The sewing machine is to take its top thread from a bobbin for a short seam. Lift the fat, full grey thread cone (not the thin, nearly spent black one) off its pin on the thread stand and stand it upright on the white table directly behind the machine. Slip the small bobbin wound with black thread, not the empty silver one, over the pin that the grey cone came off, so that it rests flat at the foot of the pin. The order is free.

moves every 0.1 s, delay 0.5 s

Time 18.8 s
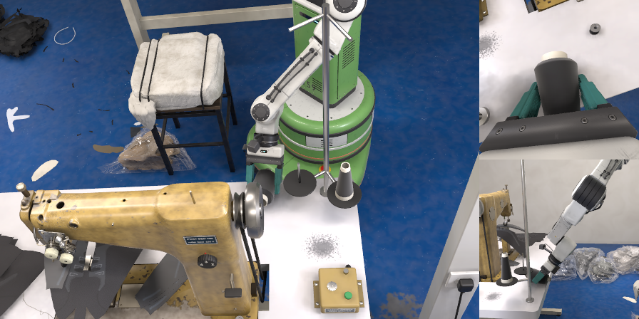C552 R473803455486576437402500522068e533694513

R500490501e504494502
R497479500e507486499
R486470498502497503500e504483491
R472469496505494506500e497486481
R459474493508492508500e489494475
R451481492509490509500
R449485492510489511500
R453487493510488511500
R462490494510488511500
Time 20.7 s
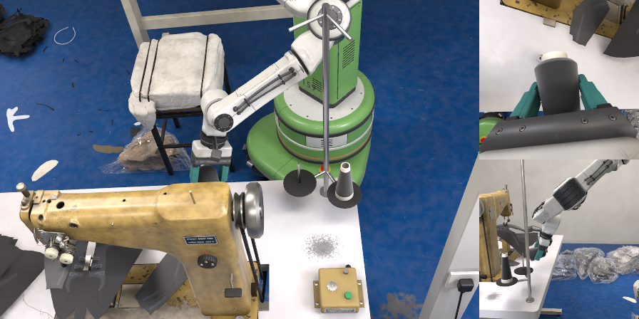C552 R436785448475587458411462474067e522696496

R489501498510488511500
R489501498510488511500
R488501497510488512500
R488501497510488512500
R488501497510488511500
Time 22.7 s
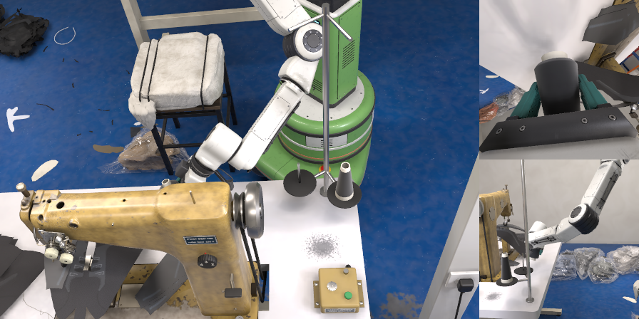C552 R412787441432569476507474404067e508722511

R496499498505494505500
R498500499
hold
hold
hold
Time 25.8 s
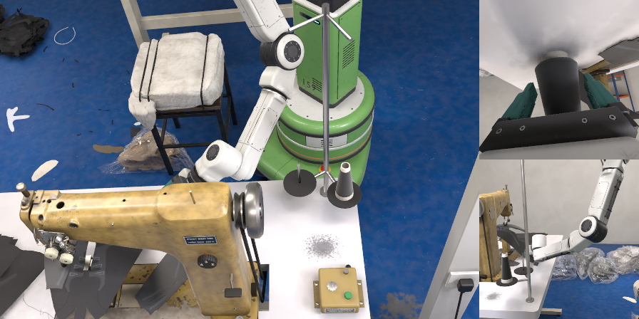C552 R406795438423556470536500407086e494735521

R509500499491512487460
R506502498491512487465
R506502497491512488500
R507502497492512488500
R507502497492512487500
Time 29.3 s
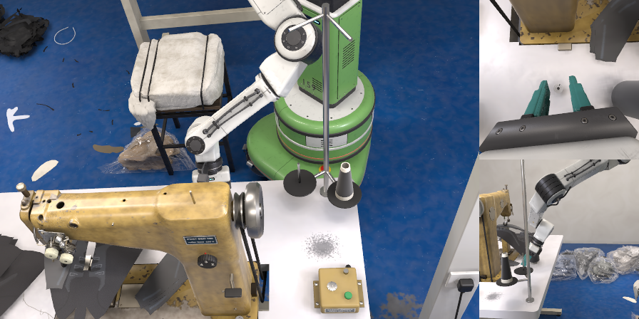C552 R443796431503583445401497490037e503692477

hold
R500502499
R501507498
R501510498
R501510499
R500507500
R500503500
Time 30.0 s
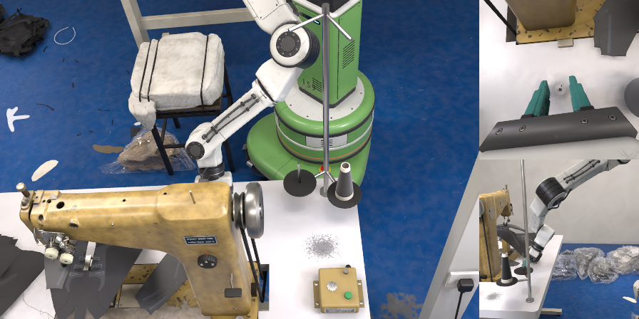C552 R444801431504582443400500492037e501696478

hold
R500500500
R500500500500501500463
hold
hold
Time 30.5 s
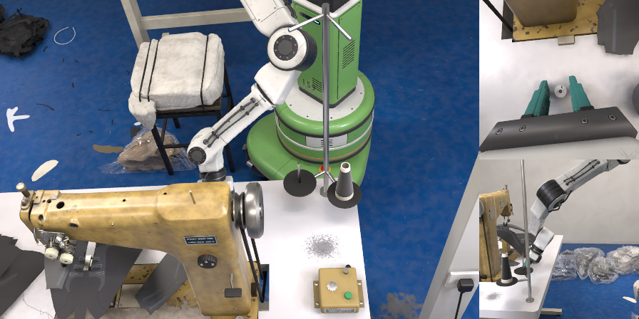C552 R444805430504582443400500492037e500698478

hold
hold
hold
hold
hold
hold
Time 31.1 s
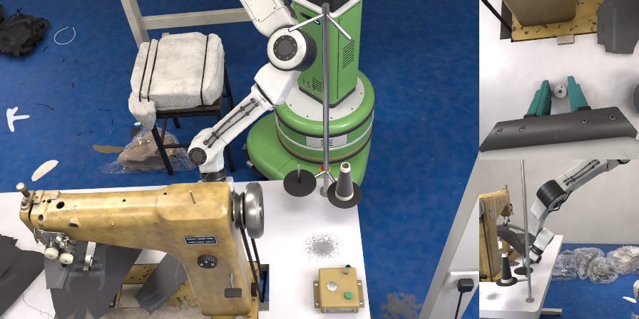C552 R444805430504582443400500493027e499698478

hold
R501490500
R503479501500499500500
R511467503500495500500e518483502
R521462506500491500500
R533462508500486500500
R541466510500483499500
R545467512500481499500
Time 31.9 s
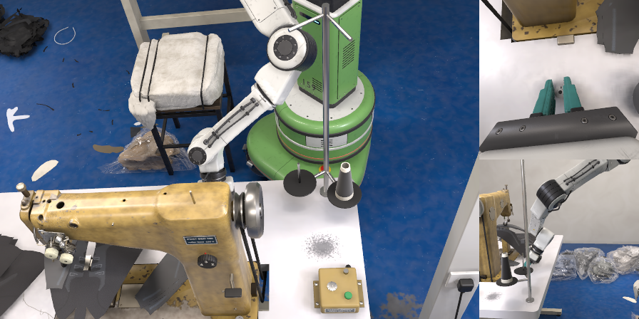C552 R444804430504582443400500493019e500697478

R546467512500481500500
R545466512500481500500
R544466512500481500500
R543465512500481499500
R543464511500482499500e525479522
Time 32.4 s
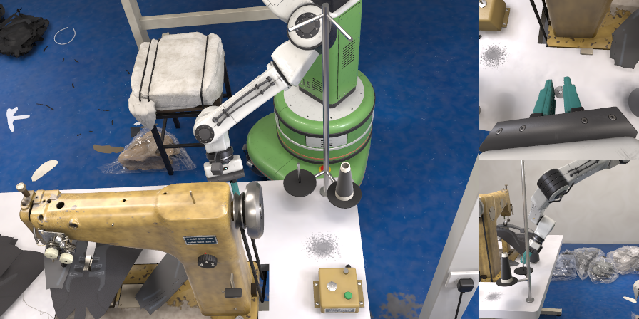C552 R457786433514582445403500475019e513687482

R541465511500483500500
R537468511500483500500
R528475508500487499500
R519484505500492499500
R510492503500496500500
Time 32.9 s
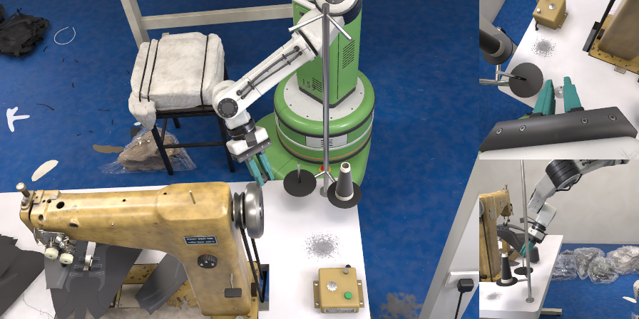C552 R480768441532582452417500444019e527675492

hold
hold
hold
R504502496
R508503492
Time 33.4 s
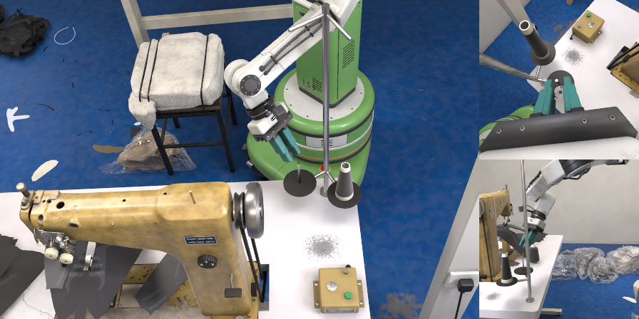C552 R496754446543582462433500426019e536666502

R510505491
R508505493
R505506495
R502506498
R500506500
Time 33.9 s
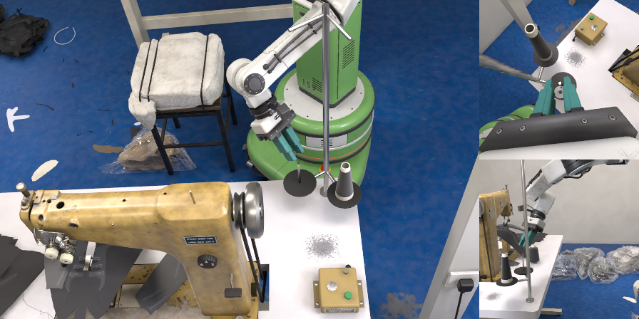C552 R498754445543582462434500425019e537666502

R500506500
R500506500
R500506500
R500508500
R500509500
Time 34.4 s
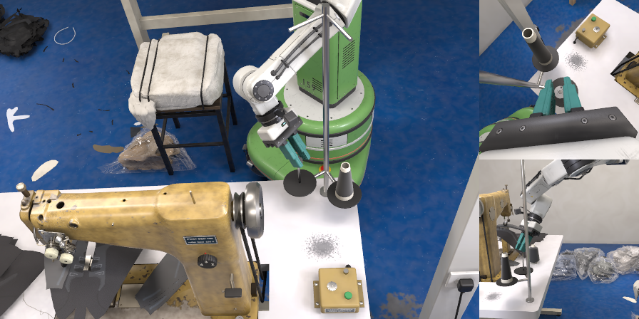C552 R501757442543582462434500425019e537667503

R500508500
hold
hold
hold
hold
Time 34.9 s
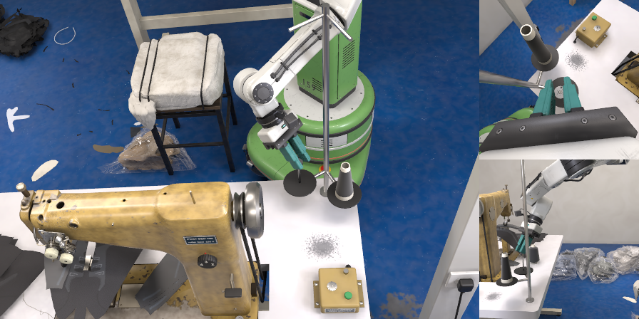C552 R501759442544581462434500425019e536668503

R500503500500500500510
R500503500500500500507
hold
hold
hold
hold
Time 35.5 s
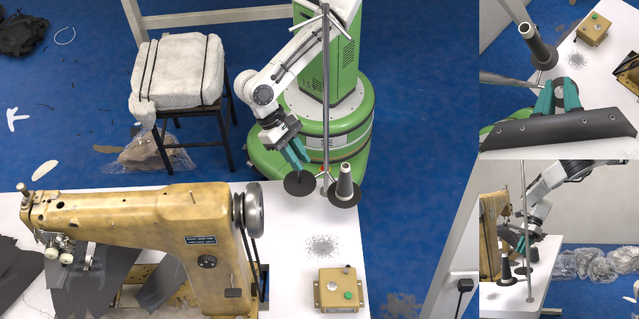C552 R501760442543582462434500425019e536669502

R500497500
R500492500
R500488501
R500487501
R499491501
R500496500
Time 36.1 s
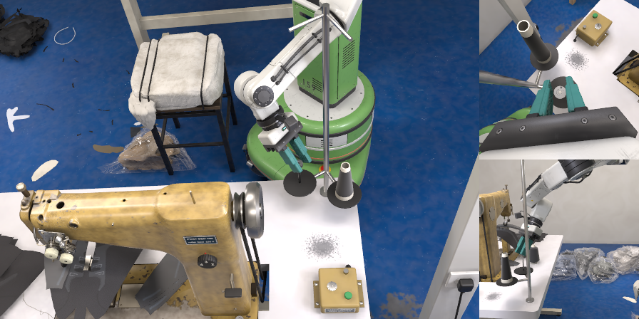C552 R501761442543582462434500425026e536669502

hold
R500499500500500500487
hold
R500500500
hold
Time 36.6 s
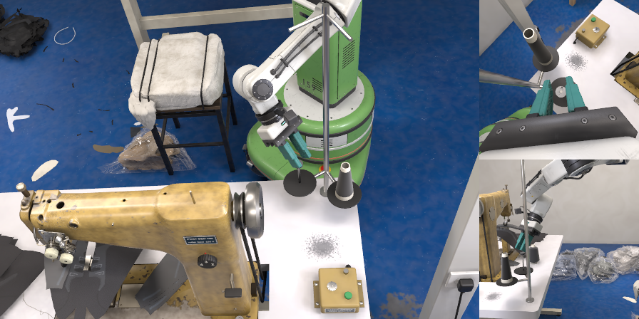C552 R501756443543582462434500425026e537666503

hold
hold
hold
R500504500
R500508500
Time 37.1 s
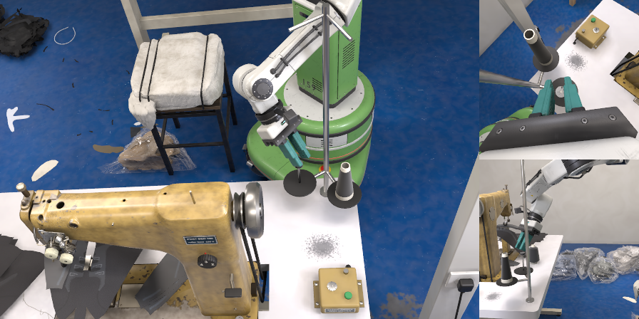C552 R501755443543582462434500425016e537666503

R500510500
R500510500
R500512501
R500515501
R500517501
R500518500
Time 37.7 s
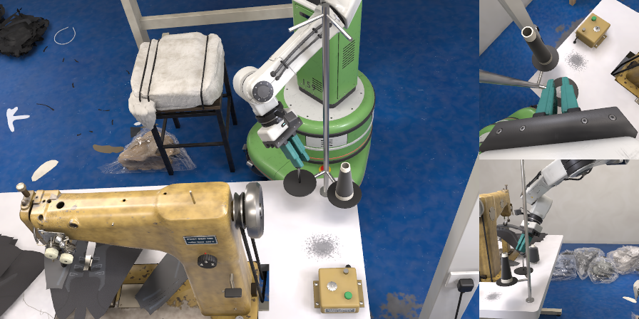C552 R501758442543582462434500425013e537667503

R500519500
R500520500
R500520500
R500521500
R500521500
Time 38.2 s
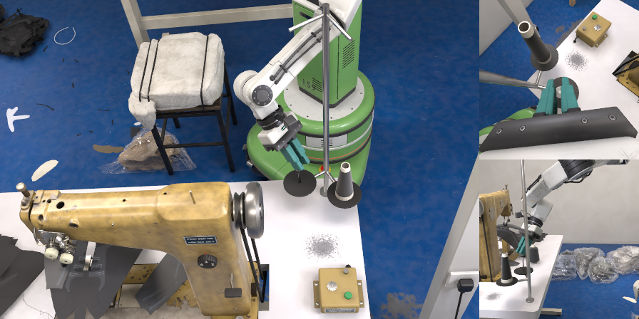C552 R501761442544581461434499425013e536669502

R500521500
R500521500
R500521500
R500521500
R500521500
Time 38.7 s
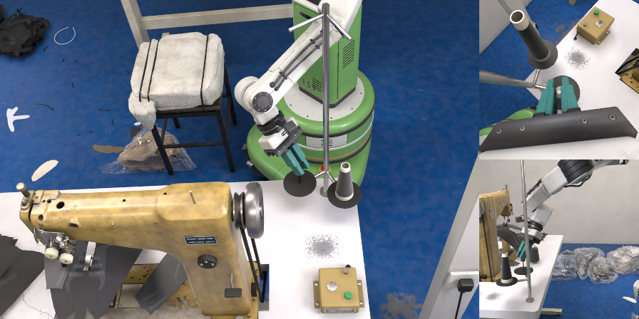C552 R501765442544581461434500425013e535673502

R500522500
R500522500
R500521500
R500520500
R500517500
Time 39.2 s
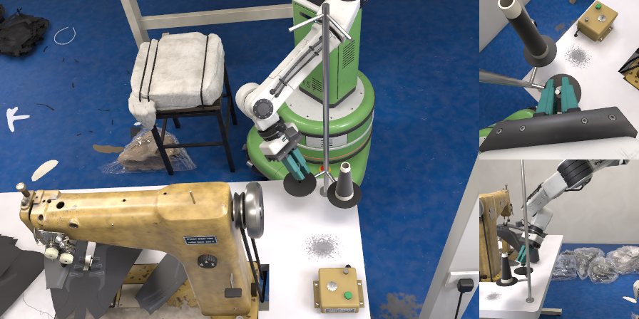C552 R501771442544581461434500425013e534676501

hold
R500510500501500501500
hold
hold
R500499501501500501524
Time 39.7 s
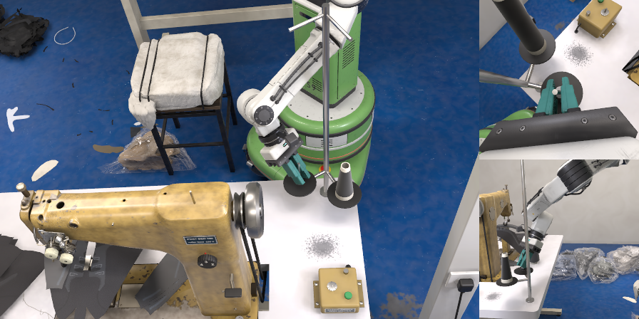C552 R501776442544581461434500425013e533679501

R498487502501500501540
R491470508500500500540
R484458515500500500540
R480455518500500500540e505481501
R481457518500499500540e504483500
R485467515500499500540
R489478511500500500540
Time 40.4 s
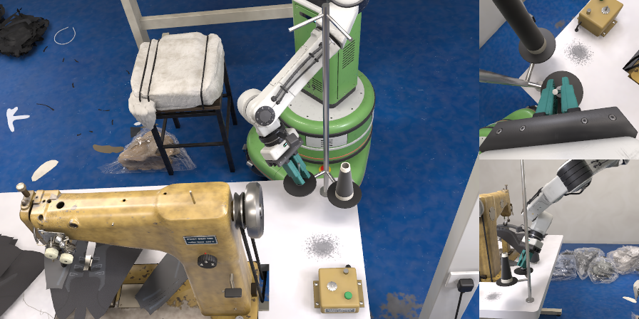C552 R501774443543582462434500425013e533678501

R494489506500500500540
R498496502500500500534
hold
hold
hold
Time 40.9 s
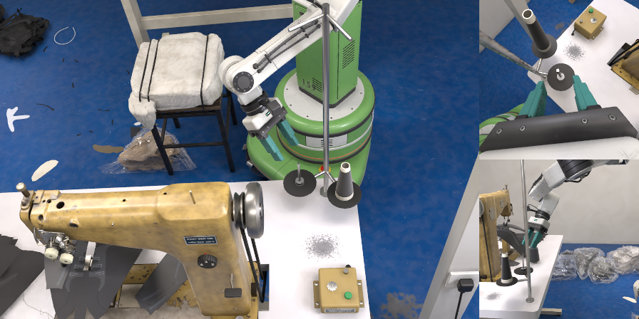C552 R492754451543582462435500424053e535669501

hold
hold
hold
hold
hold
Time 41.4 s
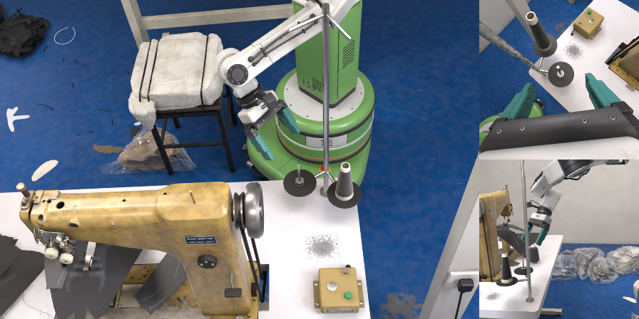C552 R490751452543582462434499425094e535667501

hold
hold
hold
hold
hold
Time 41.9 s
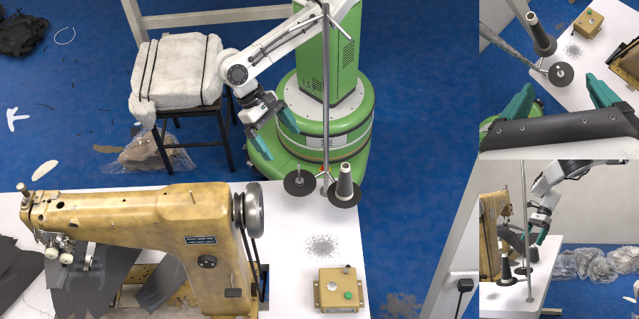C552 R490751452543582462434500424094e535667501

hold
hold
hold
hold
hold
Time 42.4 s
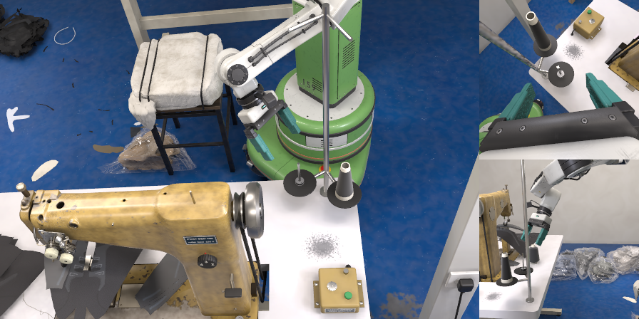C552 R490751452543582462434500424094e535667501

done
